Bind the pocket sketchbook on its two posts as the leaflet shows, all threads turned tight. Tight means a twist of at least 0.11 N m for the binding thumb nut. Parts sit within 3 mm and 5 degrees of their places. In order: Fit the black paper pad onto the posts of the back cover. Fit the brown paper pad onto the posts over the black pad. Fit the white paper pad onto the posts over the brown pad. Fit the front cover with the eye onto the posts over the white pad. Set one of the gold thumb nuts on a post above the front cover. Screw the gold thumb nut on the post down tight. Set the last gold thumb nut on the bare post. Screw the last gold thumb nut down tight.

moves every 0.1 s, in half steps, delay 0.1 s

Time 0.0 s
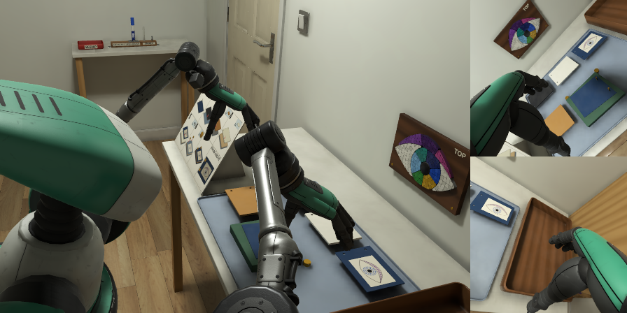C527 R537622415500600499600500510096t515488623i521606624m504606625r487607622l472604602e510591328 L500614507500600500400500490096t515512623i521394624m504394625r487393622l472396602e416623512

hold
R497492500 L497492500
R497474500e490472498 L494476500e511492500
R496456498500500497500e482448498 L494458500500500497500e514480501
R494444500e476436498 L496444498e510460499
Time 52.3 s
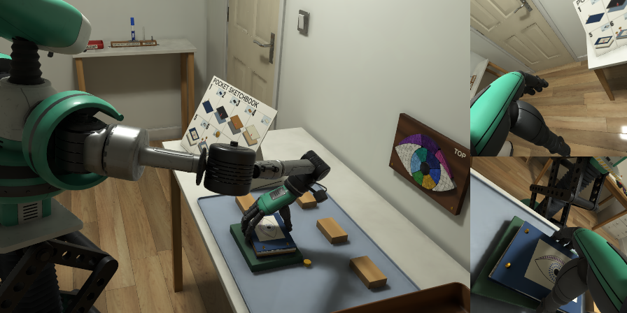C527 R528680494497600502402497479096t500487621i523609621m503607622r485609619l471607600e500605446 L361596627501600500431500427096t515512623i521394624m504394625r487393622l472396602e298609578

R499498499t500497498i500503498m500503498r500503499l500503498
R499478499t504491496i499508495m500508496r501506498l501507494
R501458499t508491496i499509496m501508498r502509496l501505496
R501450499t509493498i499506498r502507496l501504496
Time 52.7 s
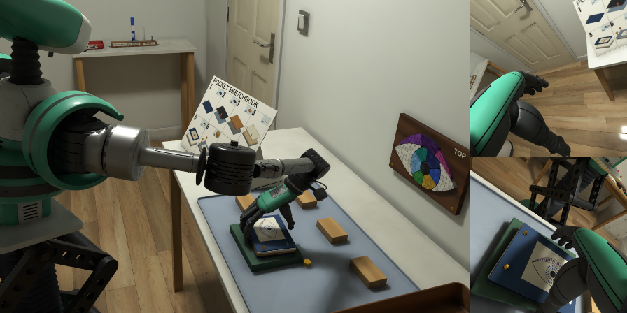C527 R528677494497600502402498479096t503481618i522615617m503613618r485614617l471613596e500604446 L361596627501600500431500427096t515512623i521394624m504394625r487393622l472396602e298609578

R500458500t509496499m501503500
R500474500t509498500i499499502r501500499
Rt503499499m500501500
Rt501500499i500499501
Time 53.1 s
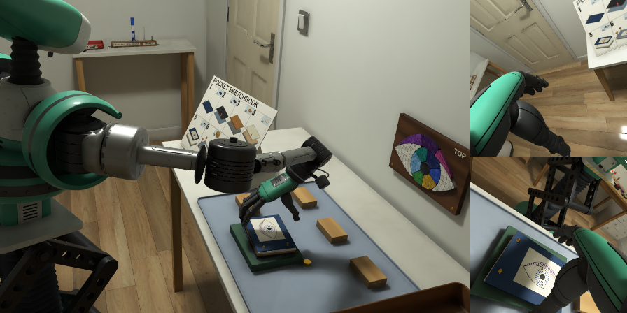C527 R528670494497600502402498479096t515476617i521619617m504618618r487619614l472613596e500601443 L361596627501600500431500427096t515512623i521394624m504394625r487393622l472396602e298609578

Rr500500501
hold
Rt501501501i500499501r500498501
Rt502504504i501495504m501497503r500481503l499497502
Rt501509506i502490506m502492505r501439492l502462511
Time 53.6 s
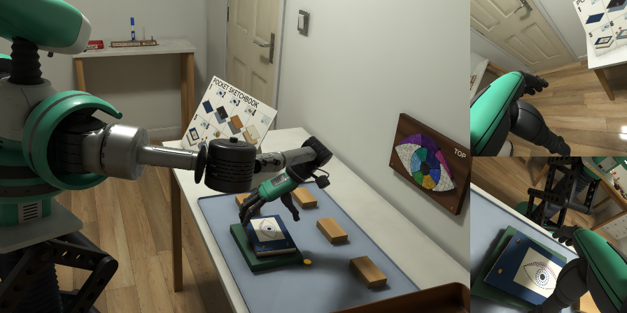C527 R528670494497600502402498479096t515476616i521618617m504618618r487619615l472613596e500601443 L361596627501600500431500427096t515512623i521394624m504394625r487393622l472396602e298609578

Rt500511505i502488506m502490506r502427464l506433492
Rt499508503i501493503m501492504r502449449l506436463
Rr502482463l502467455
Rr501498488
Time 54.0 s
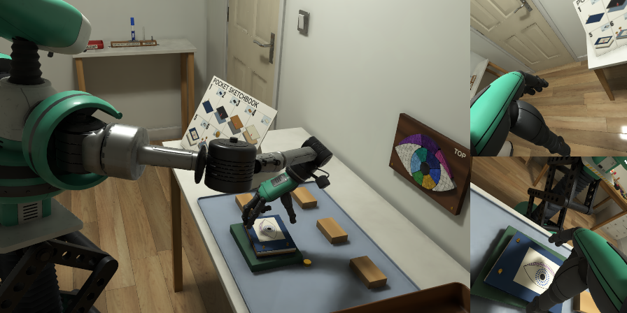C527 R528670494497600502402498479096t515486622i523606624m506608624r489542582l477545589e500601443 L361596627501600500431500427096t515512623i521394624m504394625r487393622l472396602e298609578

Rr501500498
Rr500500498
Rl501500498
Rr500500498
hold
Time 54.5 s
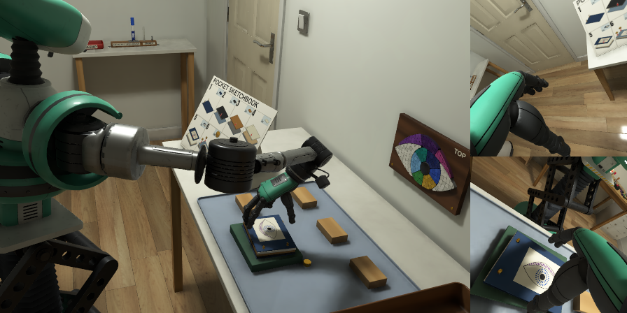C527 R528670494497600502402498479096t515488623i523606624m506607625r490540567l479539560e500601443 L361596627501600500431500427096t515512623i521394624m504394625r487393622l472396602e298609578

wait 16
R500500503500506500500t500502501i500498501m501498501
R506500519500538500500t500512502i500489502m501493501
R515498540500574500500t500517501i500484501m500487500
R526498560499592501500m500489500e499500501
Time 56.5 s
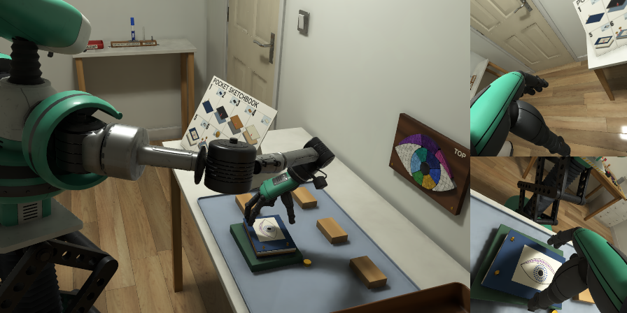C527 R529670497498600502400498498091t515495624i523598626m507602626r490540567l479539560e500602443 L361596627501600500431500427096t515512623i521394624m504394625r487393622l472396602e298609578

R531500578499596501500t500510500i501490500m500489500
R533500586499596499500t500511500i501489500m500488500
R532504582499596499500t500514500i500488500m500488500
R526516566500596497500t500512500i500488500m500488500
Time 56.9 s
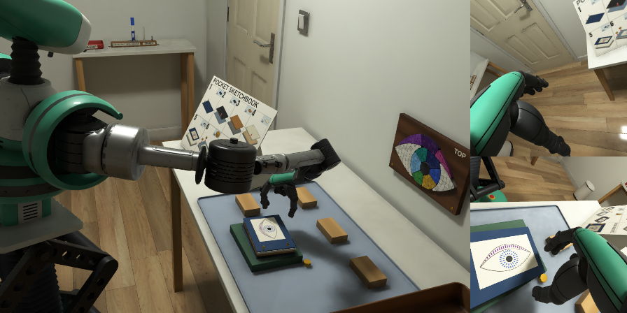C527 R536670514499600501423499563059t515511624i524582625m506586625r490540567l479539560e500602445 L361596627501600500431500427096t515512623i521394624m504394625r487393622l472396602e298609578

R517534542500590497500t500510500i500489500m500488500
R508538520501556499500t500502500i500495500m500489500
R501534507501520499500t500502500i500497500m500494500
R500522503500504500500t500499500m500499500
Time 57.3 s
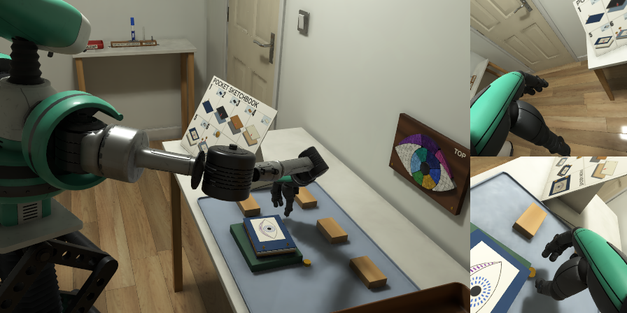C527 R539677521500600500463500593036t515521624i524571625m506572626r490540567l479539560e500603440 L361596627501600500431500427096t515512623i521394624m504394625r487393622l472396602e298609578

Rt500504499i500496499m500499499r500500499l500501499
Rt500501500i500499500m500499500l500501500
Rt500502500i500499500m500498500
R499502499t501507499i499497500m500496499r500500498l500500499
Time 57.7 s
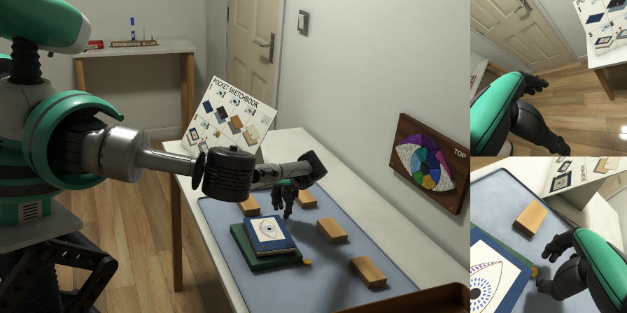C527 R539679522500600500464500593032t515523624i524569625m506570625r490540566l479539559e500604440 L361596627501600500431500427096t515512623i521394624m504394625r487393622l472396602e298609578

R499516496500502500500t500501500i500501500m500500499r499500500l500499500
R497528494500506500500m500501500r500500501
R497530494l500500501
R497526497
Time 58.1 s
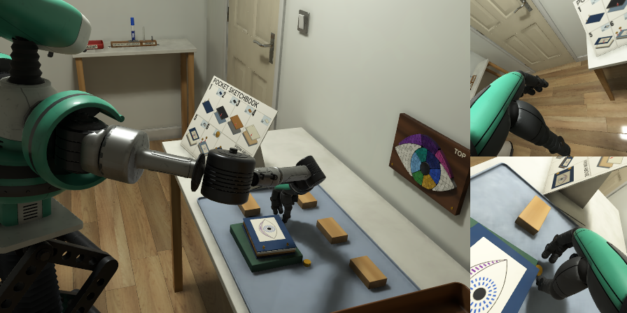C527 R538683521500600500466500594030t515524624i524570625m506569625r490540566l479539559e500605440 L361596627501600500431500427096t515512623i521394624m504394625r487393622l472396602e298609578

R500522500
R500518500
R500512500
hold
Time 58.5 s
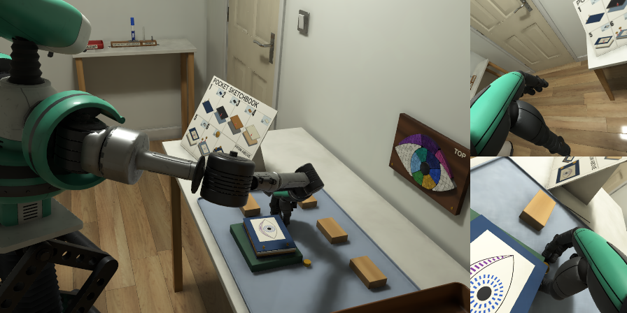C527 R538687521500600500467500594031t515524624i524570625m506570625r490540566l479539560e499608441 L361596627501600500431500427096t515512623i521394624m504394625r487393622l472396602e298609578

hold
hold
R500500500
R500496500
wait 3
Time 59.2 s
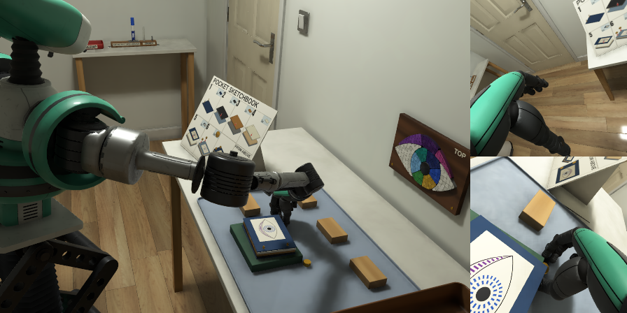C527 R538687521500600500466500594031t515523624i524570625m506570625r490540566l479539560e499607441 L361596627501600500431500427096t515512623i521394624m504394625r487393622l472396602e298609578

R500498497t500505500i500495500m500495500
Rt500511500i500489500m500489500
R500498500t500512500i500488500m500488500
Rt500502500i500499500m500499500
Rt501509497i499496498m500498498r500500498l500500498
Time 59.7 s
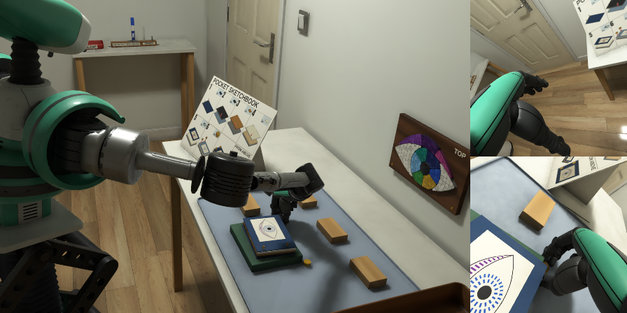C527 R538687520500600500467500594015t515532624i524562626m506560625r490540566l479539560e499607440 L361596627501600500431500427096t515512623i521394624m504394625r487393622l472396602e298609578

Rt502519493i498491496m499494496r500500497l501500497
Rt503523491i498488495m499490495r500500497
Rt503520492i498488496r500500497l501501497
Rt503521492i497486495m500491496r500500497
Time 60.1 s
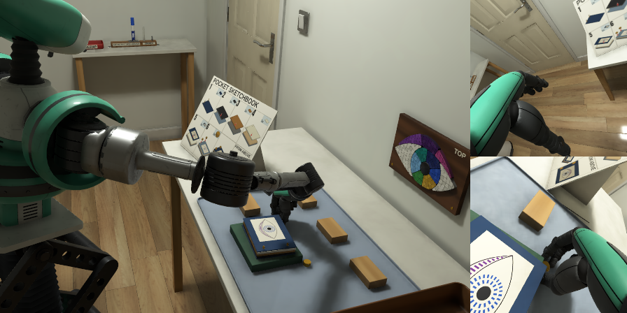C527 R538687521500600500467500594011t515535623i524562625m506559624r490540564l479539557e499607440 L361596627501600500431500427096t515512623i521394624m504394625r487393622l472396602e298609578

Rm500492497r500500497l500500498
Rr500500497l500500498
Rl500500498
Rr500501497l500501498
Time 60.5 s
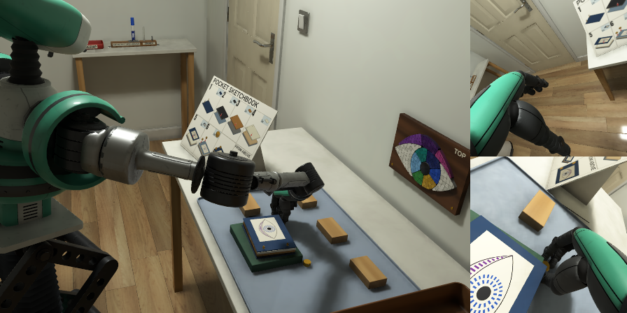C527 R538687521500600500467500594010t515535623i524562625m506558624r491540560l479540554e499607440 L361596627501600500431500427096t515512623i521394624m504394625r487393622l472396602e298609578

R500488500
R503468500
R504448499501478499500r499501499l500501498
R506434497501434499500e506484554
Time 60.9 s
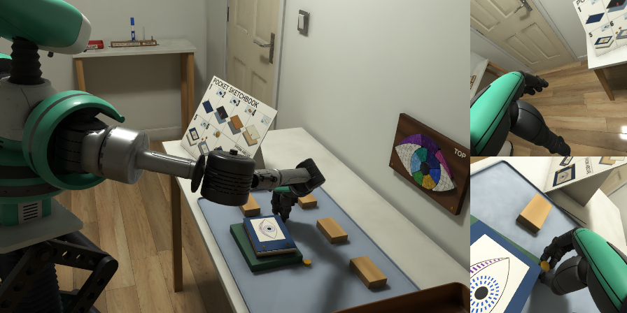C527 R539682520500600500465500594010t515535623i524562625m506558624r491541557l479541552e499606440 L361596627501600500431500427096t515512623i521394624m504394625r487393622l472396602e298609578

R506438480499404499500
R506454454497394500500i498485495r500501499
R504474425499392501500
R504490407499392501500
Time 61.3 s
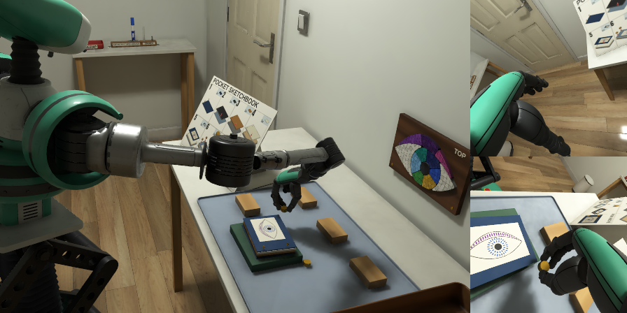C527 R540671514501600501413501550010t515535623i524562625m506558624r490542556l478542551e500604453 L361596627501600500431500427096t515512623i521394624m504394625r487393622l472396602e298609578

R504498398497392500500
R504500398497392500500
R504500407497392500500
R503502421497392500500
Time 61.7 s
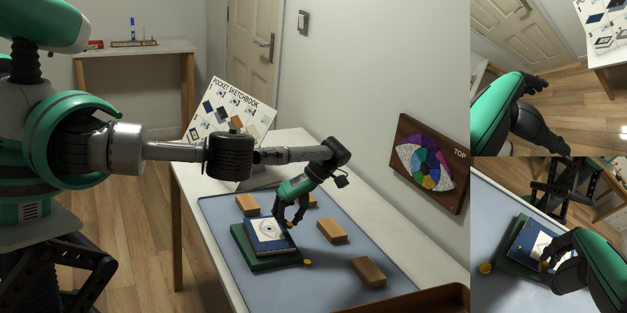C527 R541671493501600501404501473010t515535623i525562625m506558624r490542556l478542551e500603456 L361596627501600500431500427096t515512623i521394624m504394625r487393622l472396602e298609578

R503500438497392500500e503472453
R500500453497392500500e501470450
R500500470497394500500
R501500486497394500500
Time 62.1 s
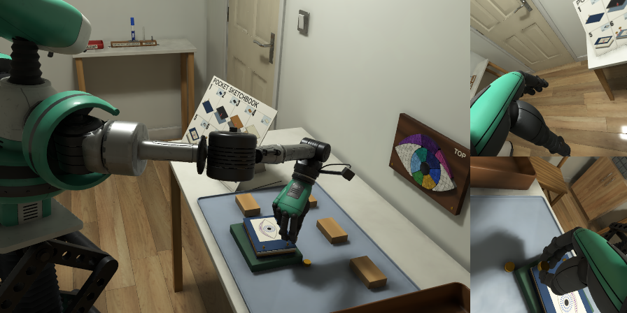C527 R541671481500600501452501412010t515535623i525562625m506558624r490542556l478542551e501597446 L361596627501600500431500427096t515512623i521394624m504394625r487393622l472396602e298609578

R500500497499394499500
R500500500500394500500
R500500500500394500500
R499500499499394499500
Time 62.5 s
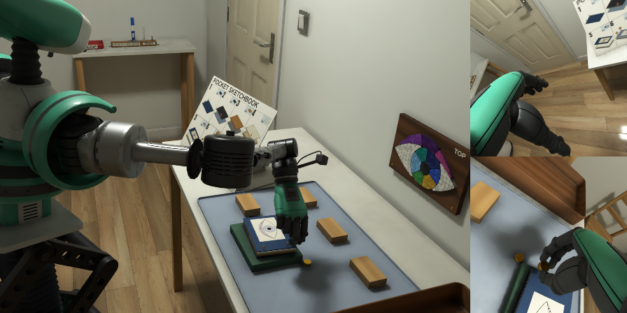C527 R542671480499600500530500405010t515535623i525562625m506558624r490542556l478542551e499594434 L361596627501600499431500427096t515512623i521394624m504394625r487393622l472396602e298609578

R499498499499394499500
R500498500500394500500
R500500500501394499500m500494498r500501500
R500500500501394499500
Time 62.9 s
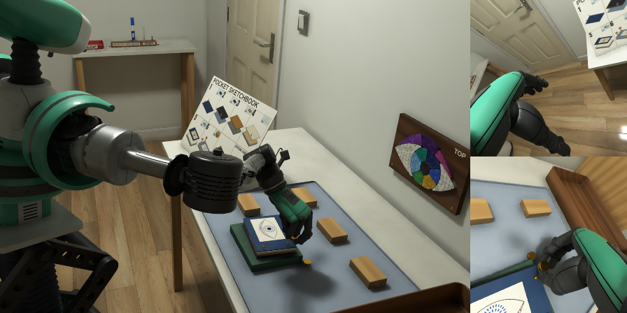C527 R542671480499600499589500455010t515535623i525562625m506558624r490542556l478542551e493595417 L361596627501600499431500427096t515512623i521394624m504394625r487393622l472396602e298609578

R499498499501394499500
R500498497501394499500
R501500499501402499500
R501500499500414500500
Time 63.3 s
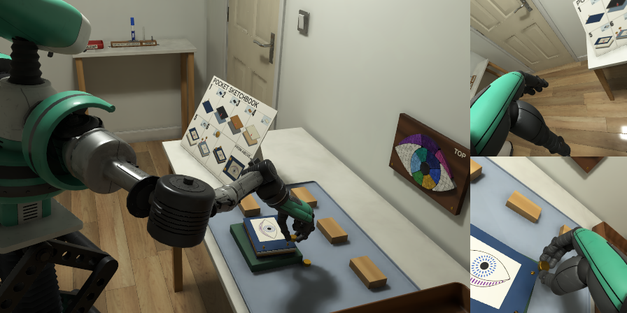C527 R541671480500600499595500532010t514535623i525562625m506559624r490543556l478542551e481599400 L361596627501600500431500427096t515512623i521394624m504394625r487393622l472396602e298609578

R503500497500422500500i496485494m500492496
R503498497503448500500
R504498499503478500500
hold
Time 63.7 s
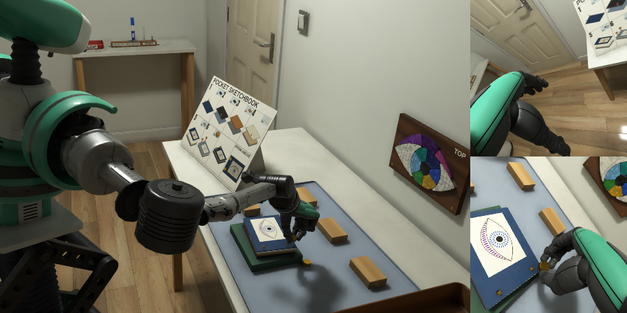C527 R541671480501600499570500572010t515535623i523562625m506558624r490543556l478542551e477599396 L361596627501600500431500427096t515512623i521394624m504394625r487393622l472396602e298609578

Rm500493497
hold
R493502501503502500500
R483506505
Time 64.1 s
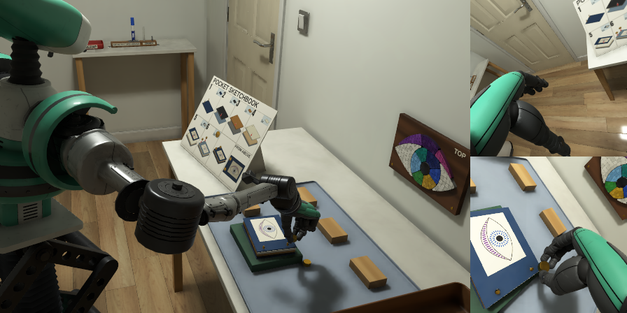C527 R541671480500600500569500572010t515535623i523562625m506558624r490543556l478542551e478599396 L361596627501600500431500427096t515512623i521394624m504394625r487393622l472396602e298609578

R483510505
R491512502
R497512500
R500510500
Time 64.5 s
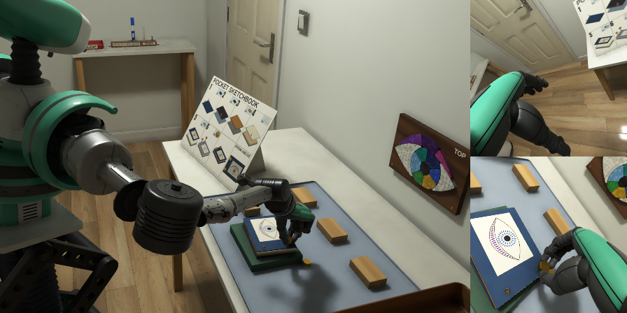C527 R539673481501600501570499572010t515535623i523562625m506558624r490543556l478542551e477599396 L361596627501600500431500427096t515512623i521394624m504394625r487393622l472396602e298609578

R500506500
hold
hold
R500500500t503519493i498486495m500494498
R500502500t501509497i499493498m500497499
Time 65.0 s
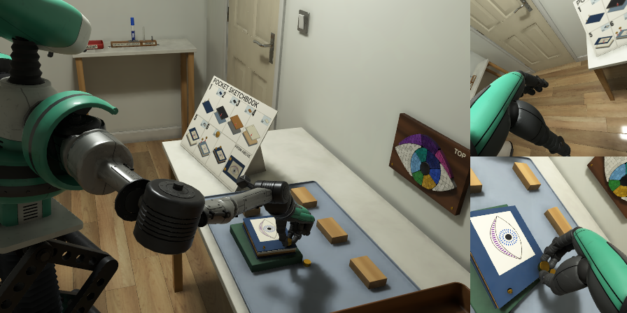C527 R539674481500600501570499572010t515535623i523562625m506558624r490543556l478542551e477599396 L361596627501600500431500427096t515512623i521394624m504394625r487393622l472396602e298609578

R499498501t500499500i500501500m500500499
R497492503t500499500m500501500
R497492503t500499500i500502500m500502500
Rt500499500i500502500m500502500
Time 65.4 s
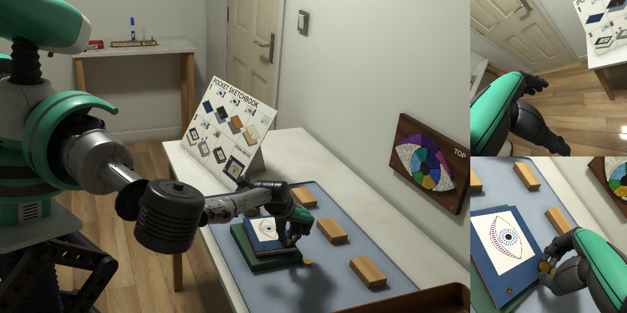C527 R538674481500600500570499571014t515532624i524563625m506560624r490543556l478542551e477599396 L361596627501600500431500427096t515512623i521394624m504394625r487393622l472396602e298609578

Rt500497500i500504500m500504500
Rt500494500i500504500m500506500r500499502l500499503
Rm500506501r500498506
Rt501502501i500497500m501499501r500498509l501498508
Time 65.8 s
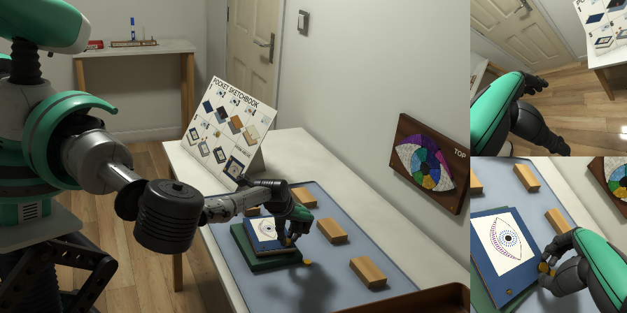C527 R538673481500600501570499572022t514529624i523567625m506564624r490543557l478541551e477599396 L361596627501600500431500427096t515512623i521394624m504394625r487393622l472396602e298609578

Rt501506501i500491500m501492501
R499500501i500494500m500495500
Rt501509498i500496499m500496499l500500501
Rt502518494i499492497m499493496r500500497l500500498
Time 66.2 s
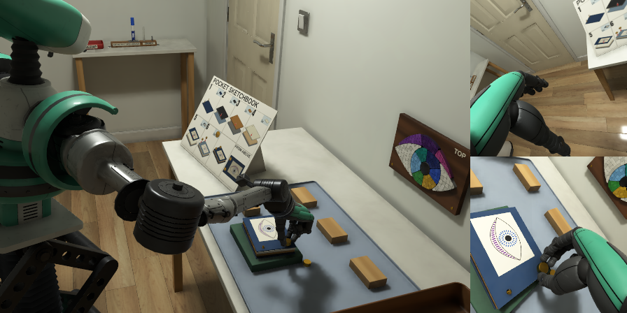C527 R538673481501600501570499572015t515531625i524562626m507561626r490541565l479539559e477599396 L361596627501600500431500427096t515512623i521394624m504394625r487393622l472396602e298609578

Rt503527488i498487495m499488494
Rt503527488i498486495m499488494r500500497l501500497
Rt503521492i498489496m500490496r500500497
Rt503517493l501501498
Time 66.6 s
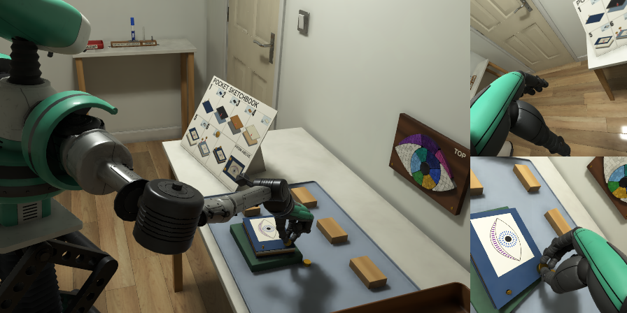C527 R538673481501600501570499572003t515540622i523557624m506559624r490541563l479539557e477599396 L361596627501600500431500427096t515512623i521394624m504394625r487393622l472396602e298609578

Rt503518492r500500497l500500498
Rt503519491m500490495l500500498
R500504500499504501500t503520491i498491497r500501497l500500498
R497506500500538503500
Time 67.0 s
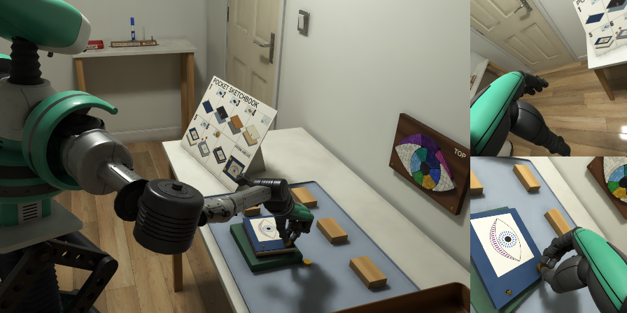C527 R538673481500600501570499571002t515540622i524557624m506559625r490540559l479539554e477599396 L361596627501600500431500427096t515512623i521394624m504394625r487393622l472396602e298609578

R497508500500576503500
R497508500499598501500t503518492i498492497r499501498l500501499
R500508500499604501500t503517492i498493497m499491495
R500508500500604500500t503516493m499492496l500501499
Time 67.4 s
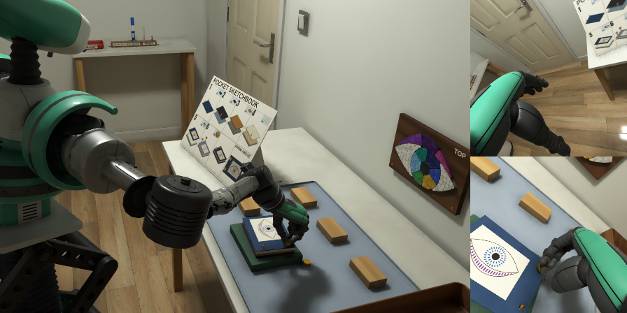C527 R538673481500600501597500523002t515540622i524557624m506559625r490542557l479540552e480599399 L360596627501600500431500427096t515512623i521394624m504394625r487393622l472396602e298609578

R501508499500602500500i499494498r500501499l500501499
R501508499499602501500m500492496
R501508499499604501500t503517493i499493498
R501508499499604501500
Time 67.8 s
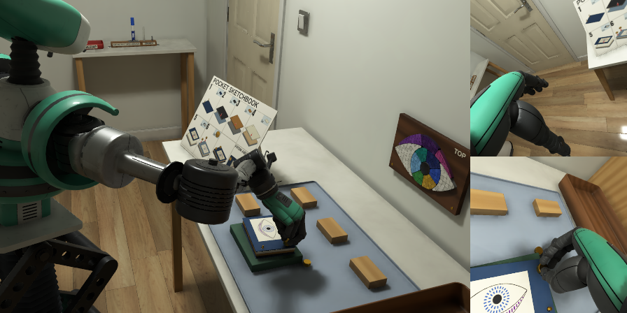C527 R538673482501600501587500450002t514540622i523556624m505558624r490543556l478542551e491598413 L360596627501600500431500427096t515512623i521394624m504394625r487393622l472396602e298609578

R503508497499602501500
R502508496499602501500t503516493i498494498
R500510497499604501500
R500508497500604503500t503514494i499495498m500493496
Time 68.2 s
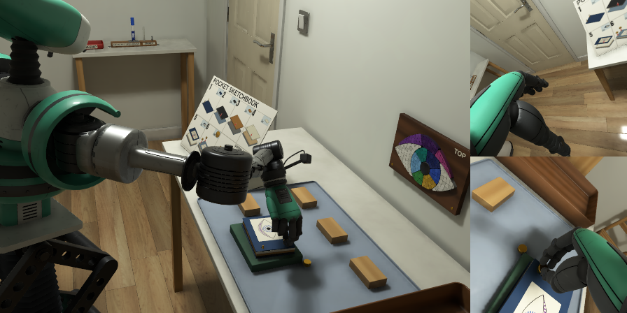C527 R538673482501600500529500404002t514540622i523556624m505558624r490543556l478542551e498599430 L360596627501600500431500427096t515512623i521394624m504394625r487393622l472396602e298609578

R500508497500602503500
R500508497500602503500
R500508497499602501500t503515493
R500508497499602501500
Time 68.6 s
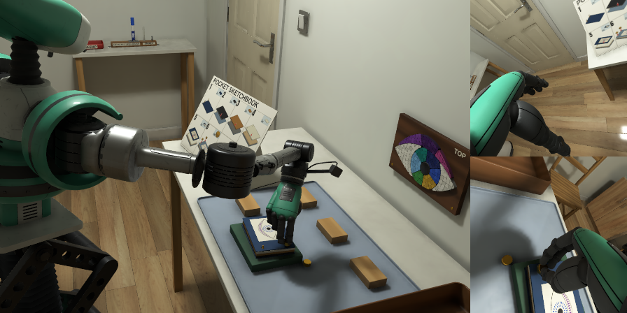C527 R538673482501600500455500411002t514540622i523556624m505558624r490543556l478542551e500603441 L361596627501600500431500427096t515512623i521394624m504394625r487393622l472396602e298609578

R500508497500604503500
R500508497501604501500t504519492i498493497m500491495
R500508497501602501500t504520491
R499506496501602501500t504521491
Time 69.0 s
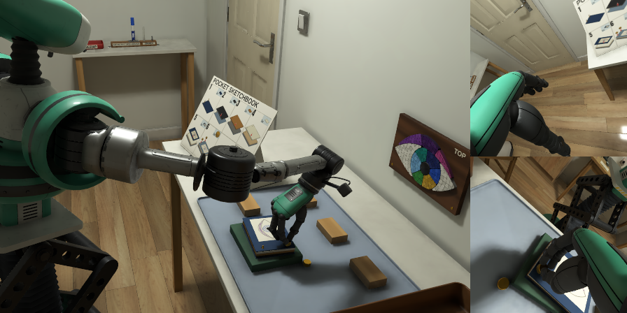C527 R538673482500600500406500466002t514540622i523556623m505558624r490543556l478542551e500606443 L361596627501600500431500427096t515512623i521394624m504394625r487393622l472396602e298609578

R499506496500602500500
R500508497499604501500
R500506497501604501500
R500506497501602501500t504519491
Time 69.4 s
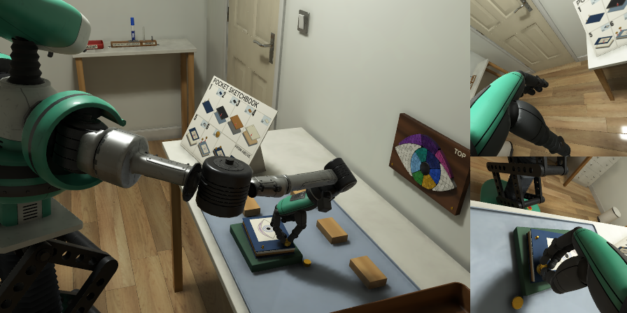C527 R538673482500600499408500540002t514540622i523556624m505558624r490543556l478542551e498607432 L361596627501600500431500427096t515512623i521394624m504394625r487393622l472396602e298609578

R500506497501602501500
R500508497501604501500
R500506497501604501500
R500508497500602500500
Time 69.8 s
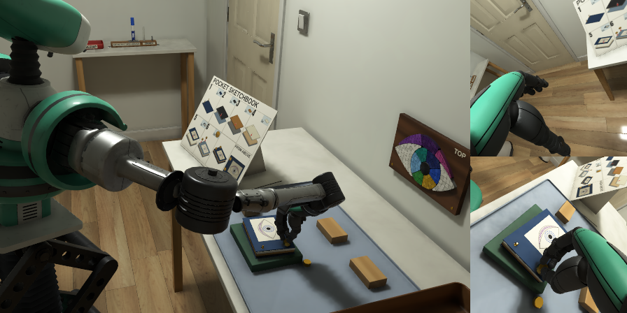C527 R538673481500600500461500592002t514540622i523557624m505558624r490543556l478542551e491602413 L360596627501600500431500427096t515512623i521394624m504394625r487393622l472396602e298609578

R500508497500602500500
R500508497500602500500
R500508500503584500500
R500506500503544500500
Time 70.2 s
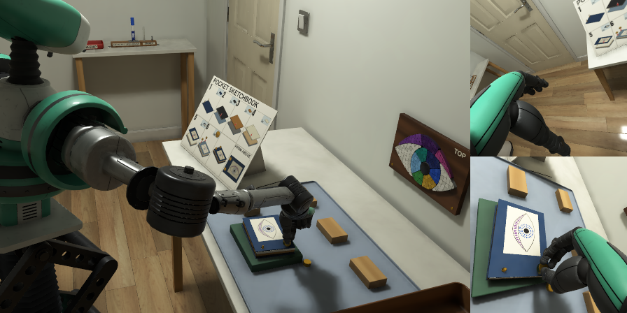C527 R538673481500600500533500594002t514540622i523557624m505558624r490543556l478542551e482595400 L360596627501600500431500427096t515512623i521394624m504394625r487393622l472396602e298609578

hold
hold
hold
R500500500t503516494i499493498m500492496
R500498500500498500500t502504498i499500499m500499498r500499502l500500502
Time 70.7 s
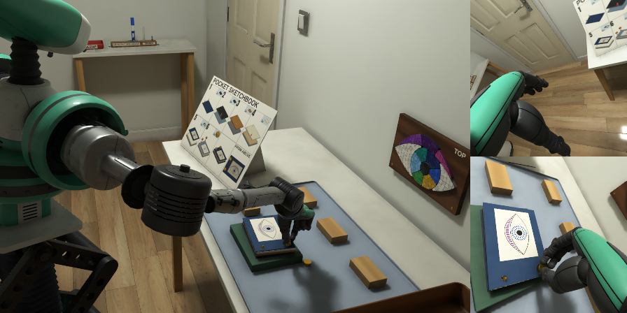C527 R538673481500600501543500590002t514540622i523557624m505558624r490543556l478542551e480593399 L361596627501600500431500427096t515512623i521394624m504394625r487393622l472396602e298609578

R500498500500482500500t501489502i500509501m501508500r500498507l501498507
R501496499499462499500t500483503i501513502m501511501r500498505l501498505
R501496499499438499500t500482503i501513502m501511502r500499507l500499503
R500498500500420500500i500506501m500505501l500500502
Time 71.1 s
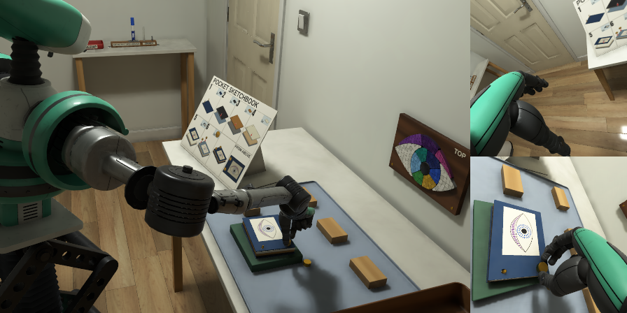C527 R538673481500600500525500597023t515529624i524567625m506567625r490541562l479540556e481594399 L361596627501600500431500427096t515512623i521394624m504394625r487393622l472396602e298609578

R500500503500408500500t500497500i500501500r500499503
R501500501500396500500r500500502
R500500500500384500500r500500501l500500501
R500498500500380500500
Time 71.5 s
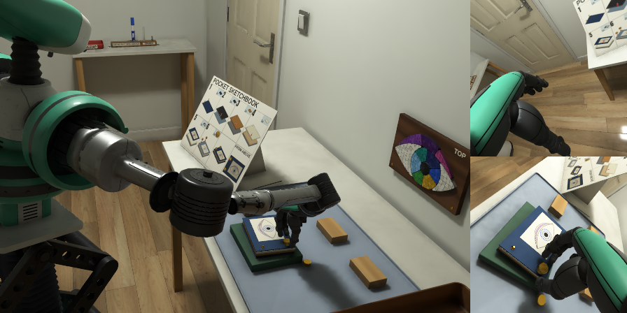C527 R538672481500600500455500589032t515523625i524570625m506570626r490540566l478540558e489601410 L361596627501600500431500427096t515512623i521394624m504394625r487393622l472396602e298609578

R500500500499380499500l501500501e542528608
R500500500496380498500
R500498500496380498500
R500500500496380498500
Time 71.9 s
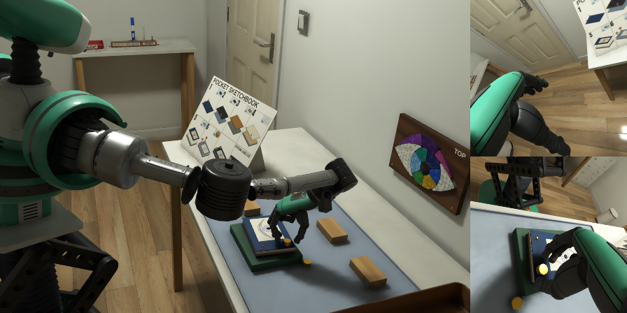C527 R538672482499600501402499520032t515523625i524570625m506570626r490540566l479540559e497607431 L361596627501600500431500427096t515512623i521394624m504394625r487393622l472396602e298609578

R501500499497380497500
R501500499497380497500
R501500499497380497500e504478507
R501500499497380497500
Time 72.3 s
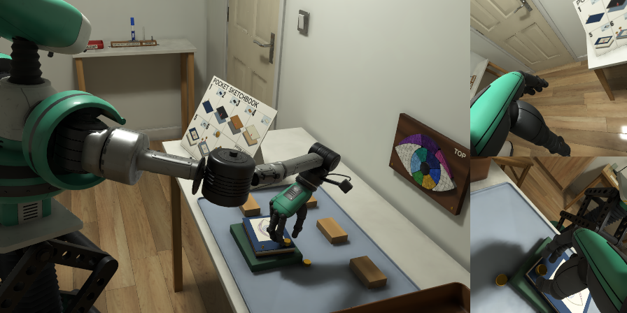C527 R538672482500600500423500437032t515523625i524570625m506570626r490540566l479540559e500608443 L361596627501600500431500427096t515512623i521394624m504394625r487393622l472396602e298609578

R500500497496380498500e500474473
R501502499499380499500
R500500500499382499500
R500500500499382499500
